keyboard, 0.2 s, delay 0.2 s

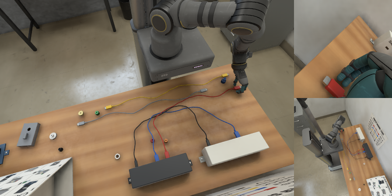R 413 757 465, 0 100 0, 23 0 -97, 30, tips 13 18 104, 17 61 105, 4 60 105. Base. Camera 769, -7 87 49, 100 8 0

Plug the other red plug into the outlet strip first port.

> x16 thumb 0 2 0 index 0 -4 0 middle 0 -4 0
